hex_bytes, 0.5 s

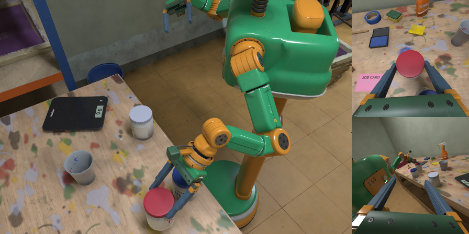R 8 519 895, 4 14 -99, -90 44 3, 80. L -35 665 305, -55 75 -37, -53 2 85, 75. Camera 791, 0 75 66, 100 0 0

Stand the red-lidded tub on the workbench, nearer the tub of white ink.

80080080080080080000082183F80F7C881E82E300
